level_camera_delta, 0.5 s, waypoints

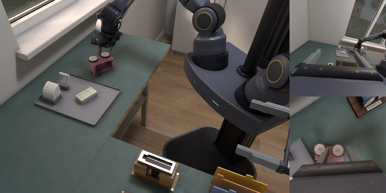R -178 631 984, -24 93 27, 75 0 67, 57. L 223 365 303, -87 7 48, 47 -15 87, 110. Camera 724, 2 69 73, 100 -3 0

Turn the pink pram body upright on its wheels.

R521474482517504515468 L500500500500500500500
